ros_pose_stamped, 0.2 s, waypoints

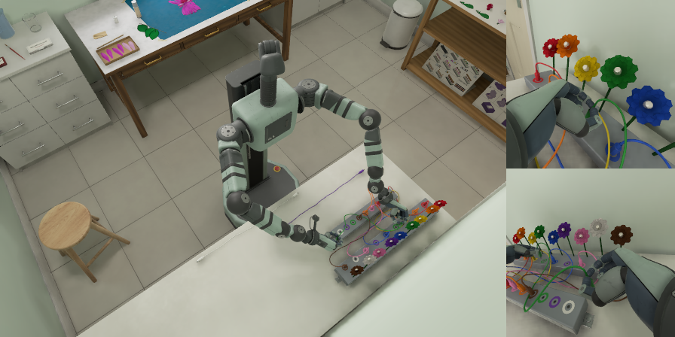R 623 -39 106, 2 86 -51, 100 -1 1, 0, tips 15 30 90, 16 44 92, 6 37 55, -8 36 49. L 733 226 82, 73 -47 -49, -50 -86 8, 0, tips 15 -31 90, 16 -45 92, 5 -37 53, -9 -36 47. Base. Camera 848 -602 1570, -42 27 -86, 58 81 -3
right_pose: {position: {x: 0.6230, y: -0.0387, z: 0.1058}, orientation: {x: -0.617, y: -0.611, z: -0.357, w: 0.345}}
right_gripper: {position: 0.0000}
right_thumb: {thumb_x: 0.0147, thumb_y: 0.0297, thumb_z: 0.0904}
right_index: {index_x: 0.0162, index_y: 0.0439, index_z: 0.0918}
right_middle: {middle_x: 0.0058, middle_y: 0.0374, middle_z: 0.0551}
right_ring: {ring_x: -0.0084, ring_y: 0.0358, ring_z: 0.0489}
left_pose: {position: {x: 0.7332, y: 0.2255, z: 0.0825}, orientation: {x: 0.840, y: -0.204, z: 0.475, w: 0.165}}
left_gripper: {position: 0.0000}
left_thumb: {thumb_x: 0.0146, thumb_y: -0.0314, thumb_z: 0.0903}
left_index: {index_x: 0.0157, index_y: -0.0448, index_z: 0.0920}
left_middle: {middle_x: 0.0053, middle_y: -0.0374, middle_z: 0.0528}
left_ring: {ring_x: -0.0088, ring_y: -0.0364, ring_z: 0.0471}
base: {forward: 0.0000, left: 0.0000, turn_left: 0.000}

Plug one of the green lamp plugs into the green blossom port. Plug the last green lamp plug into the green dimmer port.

right_pose: {position: {x: 0.6266, y: -0.0377, z: 0.1038}, orientation: {x: -0.617, y: -0.610, z: -0.357, w: 0.345}}
right_gripper: {position: 0.0006}
right_thumb: {thumb_x: 0.0154, thumb_y: 0.0333, thumb_z: 0.0887}
right_index: {index_x: 0.0167, index_y: 0.0404, index_z: 0.0898}
right_middle: {middle_x: 0.0058, middle_y: 0.0374, middle_z: 0.0552}
right_ring: {ring_x: -0.0084, ring_y: 0.0357, ring_z: 0.0490}
left_pose: {position: {x: 0.7339, y: 0.2257, z: 0.0797}, orientation: {x: 0.840, y: -0.205, z: 0.475, w: 0.164}}
left_thumb: {thumb_x: 0.0155, thumb_y: -0.0344, thumb_z: 0.0892}
left_index: {index_x: 0.0167, index_y: -0.0418, index_z: 0.0900}
left_middle: {middle_x: 0.0053, middle_y: -0.0374, middle_z: 0.0543}
left_ring: {ring_x: -0.0088, ring_y: -0.0354, ring_z: 0.0487}
base: {forward: -0.0001, left: 0.0000, turn_left: 0.000}
